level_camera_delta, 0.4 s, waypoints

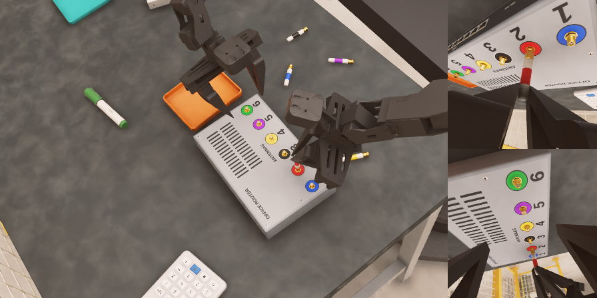R -113 806 523, 32 85 -41, 80 -2 59, 66. L -30 819 413, -69 71 12, -21 -3 -98, 7. Camera 916, -16 87 47, 98 18 0

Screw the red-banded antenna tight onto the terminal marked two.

R500500500500500500499 L500500500500555500496
